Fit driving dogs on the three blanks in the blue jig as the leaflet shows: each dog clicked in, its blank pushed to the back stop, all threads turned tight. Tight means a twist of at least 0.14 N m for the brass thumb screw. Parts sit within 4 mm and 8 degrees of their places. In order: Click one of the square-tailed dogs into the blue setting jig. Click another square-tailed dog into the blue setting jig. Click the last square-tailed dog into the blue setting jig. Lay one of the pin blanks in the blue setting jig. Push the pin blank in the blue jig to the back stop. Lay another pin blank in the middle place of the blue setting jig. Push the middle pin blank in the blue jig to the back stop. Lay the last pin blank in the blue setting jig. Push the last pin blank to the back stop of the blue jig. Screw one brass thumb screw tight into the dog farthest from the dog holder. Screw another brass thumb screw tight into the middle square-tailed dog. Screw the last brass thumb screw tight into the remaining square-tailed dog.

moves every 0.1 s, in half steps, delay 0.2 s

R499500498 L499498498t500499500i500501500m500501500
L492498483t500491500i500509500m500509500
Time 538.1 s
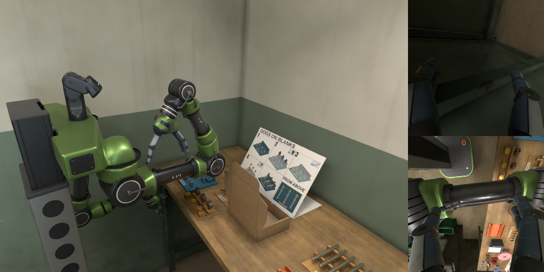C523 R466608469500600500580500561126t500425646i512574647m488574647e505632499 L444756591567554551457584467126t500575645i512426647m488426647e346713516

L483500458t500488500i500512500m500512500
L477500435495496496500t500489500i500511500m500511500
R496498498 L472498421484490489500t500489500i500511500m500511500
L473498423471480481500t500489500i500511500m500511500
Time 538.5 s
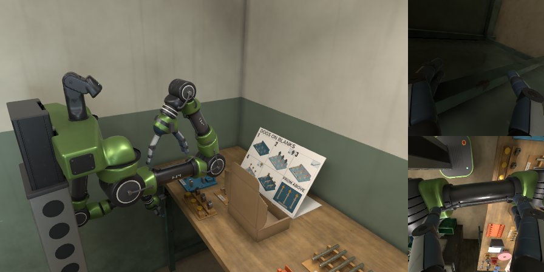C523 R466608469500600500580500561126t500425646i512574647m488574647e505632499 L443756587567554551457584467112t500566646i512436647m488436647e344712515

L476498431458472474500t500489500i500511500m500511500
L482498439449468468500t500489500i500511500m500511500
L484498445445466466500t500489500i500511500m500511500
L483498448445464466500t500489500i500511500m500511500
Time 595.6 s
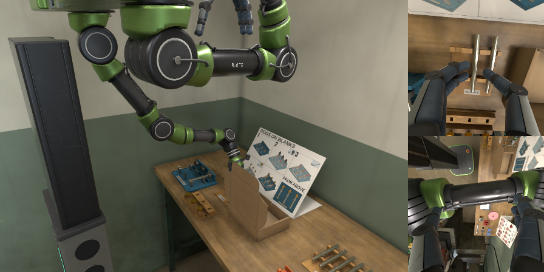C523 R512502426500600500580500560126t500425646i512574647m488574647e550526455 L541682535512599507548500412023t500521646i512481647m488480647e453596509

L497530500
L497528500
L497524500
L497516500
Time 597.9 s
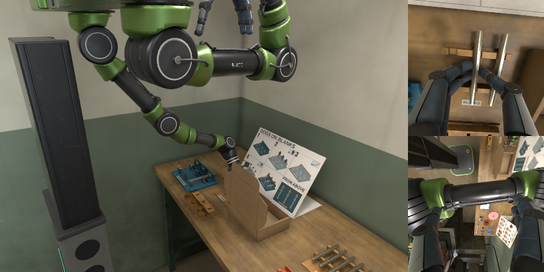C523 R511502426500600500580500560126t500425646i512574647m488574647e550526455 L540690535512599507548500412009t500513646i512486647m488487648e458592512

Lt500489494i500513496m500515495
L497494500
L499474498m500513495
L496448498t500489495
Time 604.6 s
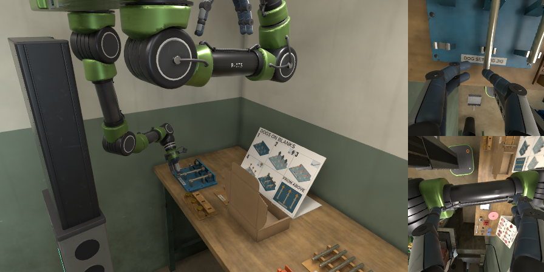C523 R511502426500600500580500560126t500425646i512574647m488574647e550526455 L463684564512599507548500412020t500520646i512482647m488482646e414609498

L519498508
hold
hold
hold
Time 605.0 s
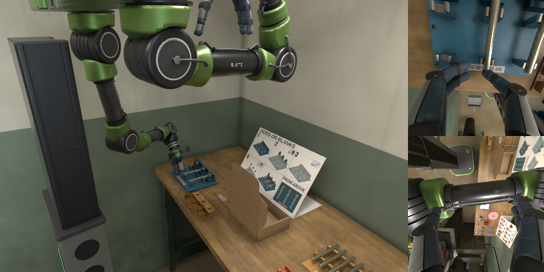C523 R511502426500600500580500560126t500425646i512574647m488574647e550526455 L466684566512599506547500412020t500519646i512482647m488482646e416608501

L494480495t500501500i500498500m500499501
L490460493m500499500
L502432489t500502499m500499500
L523416488
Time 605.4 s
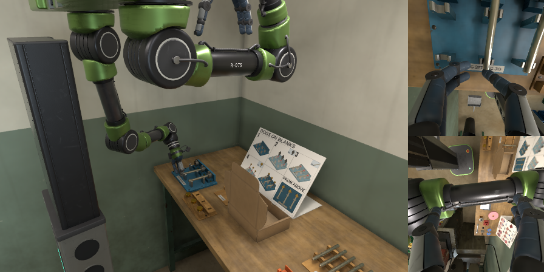C523 R511502426500600500580500560126t500425646i512574647m488574647e550526455 L466683565512599507547500412021t500520646i512481647m488481647e416608501

L561430472497500500500t500501500
L594460455496500498500
L616484441t500499500
L625494437496500498500t500499500
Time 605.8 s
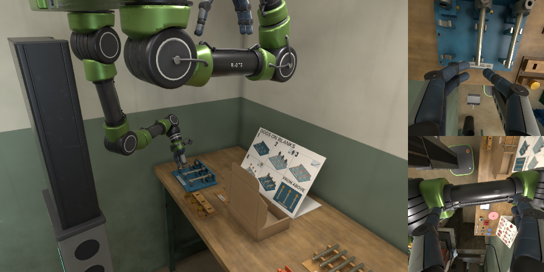C523 R511502426500600500580500560126t500425646i512574647m488574647e550526455 L474671561512599506548499412024t500521645i512480647m488481646e416609499

L628496435495500496500
L628496435
L628496435496500495500
L628496435496500495500
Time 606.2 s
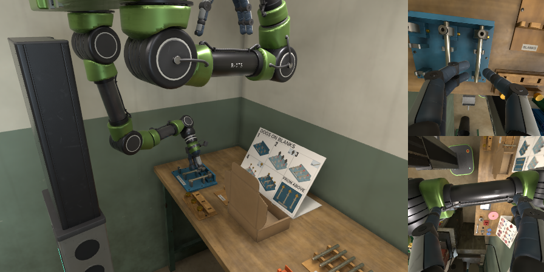C523 R512502426500600500580500560126t500425646i512574647m488574647e550526455 L495670551513599504548497412023t500520645i512480647m488481646e421608500

L628496435
L628498435495500496500
L628498435
L627500436495500496500
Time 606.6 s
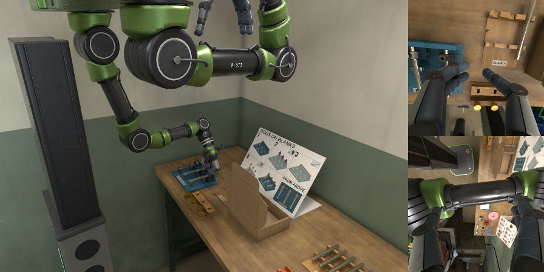C523 R511502426500600500580500560126t500425646i512574647m488574647e550526455 L514670542514599502548495412023t500520645i512480647m488481646e428606502

L621508438
L611518442498500497500
L585532454
L561540467
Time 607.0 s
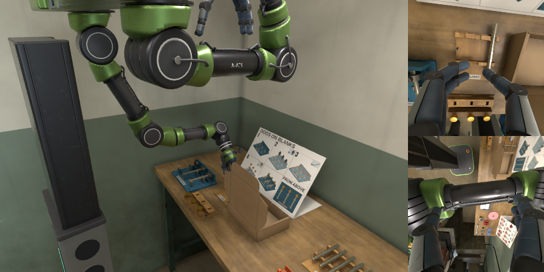C523 R512502426500600500580500560126t500425646i512574647m488574647e550526455 L537672530515599500548493412023t500520645i512480647m488481646e445600506

L531532482
L512518493
hold
hold
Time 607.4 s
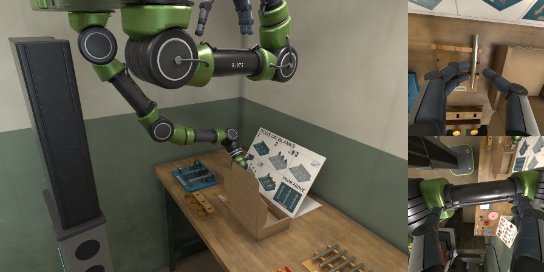C523 R512502426500600500580500560126t500425646i512574647m488574647e550526455 L545677526515599500547492412023t500520645i512480647m488481646e453596507

hold
hold
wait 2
L497498500
hold
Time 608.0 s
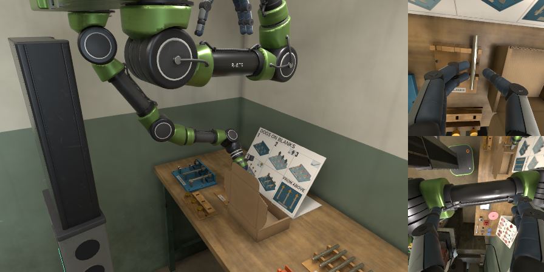C523 R512502426500600500580500560126t500425646i512574647m488574647e550526455 L545677526516599500547492412023t500520645i512480647m488481646e453596507

hold
L497516500
L496532498500498500500
L497542500
L499540498
L499536498
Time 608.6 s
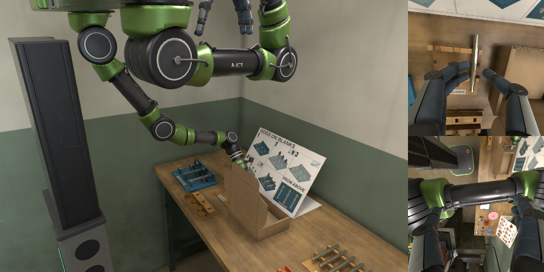C523 R511502426500600500580500560126t500425646i512574647m488574647e550526455 L545682526516599499548492413023t500520645i512480647m488481646e455595508

L496532498
L497526500
L497522500
L497514500
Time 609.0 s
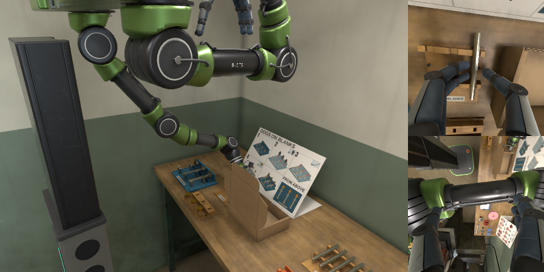C523 R512502426500600500580500560126t500425646i512574647m488574647e550526455 L545687526516599500548492413023t500520645i512480647m488481646e458593509

hold
L496502498
hold
hold
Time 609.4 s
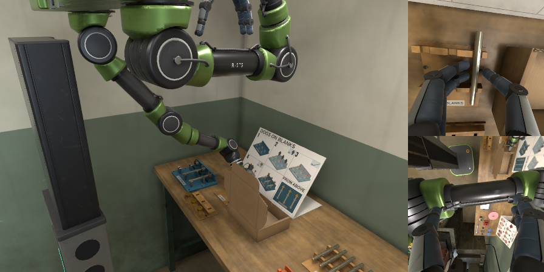C523 R512502426500600500580500560126t500425646i512574647m488574647e550526455 L545690526516599500548492413023t500520645i512480647m488481646e461590511

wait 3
L496496498
L496494498
hold
hold
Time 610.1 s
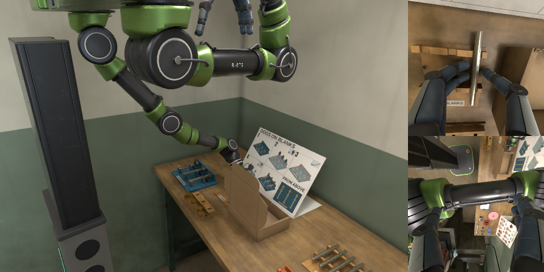C523 R512502426500600500580500560126t500425646i512574647m488574647e550526455 L545690526516599500548492413023t500520645i512480647m488481646e461591511

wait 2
Lt500495500i500506500m500505500
L497498500
Lt500495500i500506500
Lt500495500i500506499m500505500
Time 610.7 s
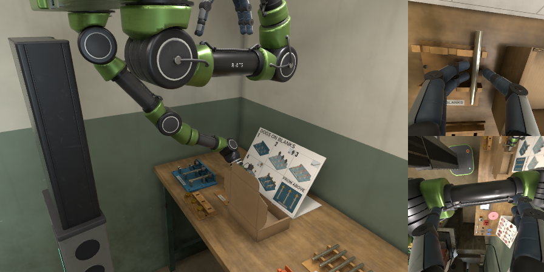C523 R512502426500600500580500560126t500425646i512574647m488574647e550526455 L545690526516599500548492413019t500518645i512482647m488483647e460591510

Lt500495500i500506499m500505500
Lt500495500i500501500m500505500
Lt500499500i500502500m500501500
Lt500495498i500505498m500504498
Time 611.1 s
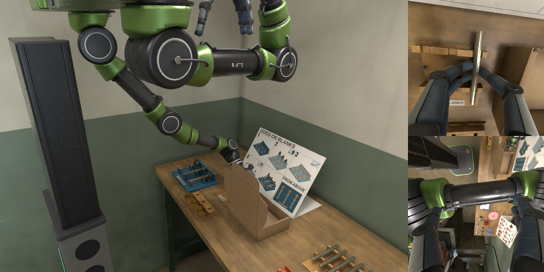C523 R512502426500600500580500560126t500425646i512574647m488574647e550526455 L545690526516599500548492413009t500513646i512487647m488487647e460591511

Lt500490495i500509496m500508496
Lt500488494i500511495m500510495
L499484498
L499460498t500488495i500511496m500510496
L491432502
L480406510503500500500
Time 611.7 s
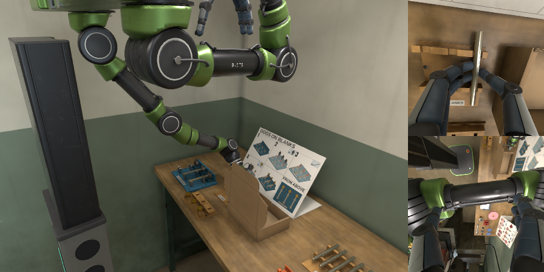C523 R512502426500600500580500560126t500425646i512574647m488574647e550526455 L545689526516599500548492413006t500512645i512488646m488488646e459592510

L457406527
L428432551
L402464570502500503500
L391484581502500503500
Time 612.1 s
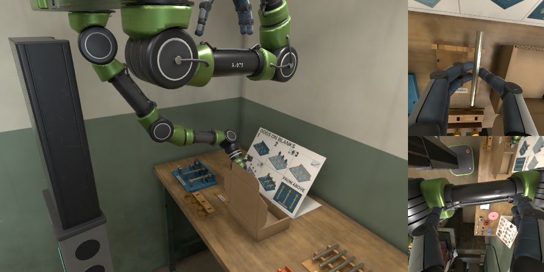C523 R512502426500600500580500560126t500425646i512574647m488574647e550526455 L543677528516599500548493413006t500512645i512488647m488488646e451598507

L386494585
L384496586504500502500
L384498586
L385498583504500502500
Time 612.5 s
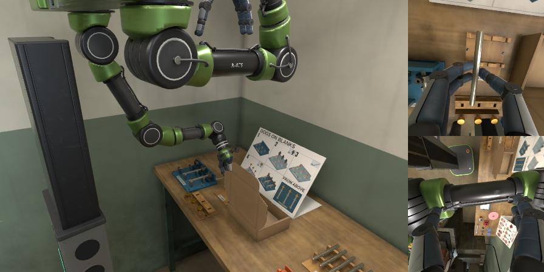C523 R512502426500600500580500560126t500425646i512574647m488574647e550526455 L524672542515599502548494413006t500512645i512488647m488488646e436603507

L385498583504500502500
L386498585
L385498583504500505500
L386498585
